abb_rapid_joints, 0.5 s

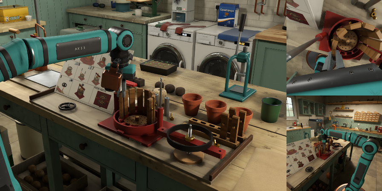R joints -14 -11 103 0 88 143, 528 118 157, 0 1 -100, 78 -63 0, 11. Camera 15 -969 660, 45 80 -39, 87 -49 0
MoveAbsJ [-14.1,-11.2,102.8,0.3,88.0,142.8], vmax, fine, tool0;
g_MoveTo 10.7;

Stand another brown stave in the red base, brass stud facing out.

MoveAbsJ [-14.1,-11.3,103.6,0.4,87.2,142.8], vmax, fine, tool0;
g_MoveTo 0.0;
